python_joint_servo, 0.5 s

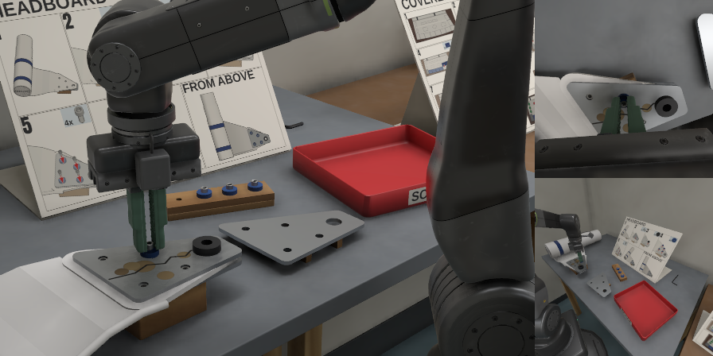R joints -58 13 98 0 70 -116, 308 276 75, 0 0 -100, -10 -100 0, 9. Torso joints 319. Base. Camera -519 575 530, 81 -44 -40, -47 -88 1
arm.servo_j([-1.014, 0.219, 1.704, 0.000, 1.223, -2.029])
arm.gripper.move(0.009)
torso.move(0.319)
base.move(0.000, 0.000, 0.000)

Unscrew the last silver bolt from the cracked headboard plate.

arm.servo_j([-1.013, 0.216, 1.708, -0.004, 1.216, -2.892])
arm.gripper.move(0.000)
